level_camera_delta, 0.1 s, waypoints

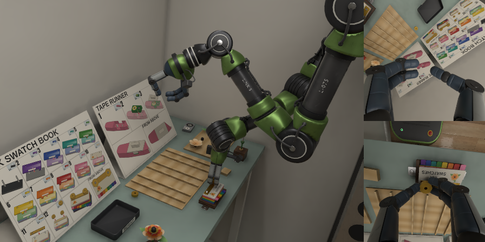R 197 795 1095, -1 100 -1, -28 -1 -96, 16, tips 0 -16 145, 12 16 146, -12 17 146. L -18 450 1020, -39 91 16, -89 -32 -33, 20, tips 0 19 129, 12 -18 131, -12 -18 131. Base. Camera 1675, 4 46 89, 100 -9 0

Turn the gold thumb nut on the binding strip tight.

R501500499500601499486t500512496i500492498m500490497 L500500500500500500499t500500500i500500500m500500500 B500500501
